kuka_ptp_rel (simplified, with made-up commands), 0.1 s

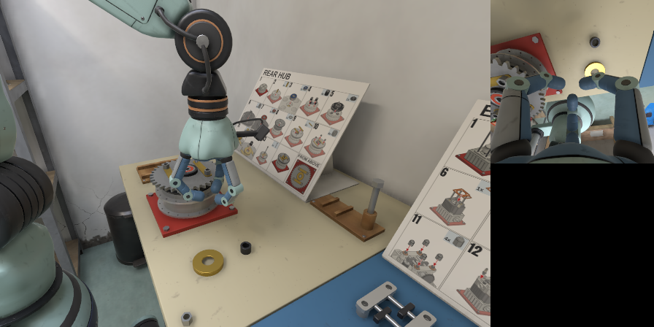R joints 26 -14 125 6 59 106, 271 -123 94, -1 1 -100, -71 -70 0, 24, tips 0 -20 133, 17 10 133, -17 10 132. Torso joints 126. Base. Camera 108 -483 345, 49 76 -42, 84 -54 1

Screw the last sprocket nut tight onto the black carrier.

PTP_REL {A1 2.17, A2 1.09, A3 -0.15, A4 0.52, A5 -0.44, A6 -13.27}
GRIP(24.2)
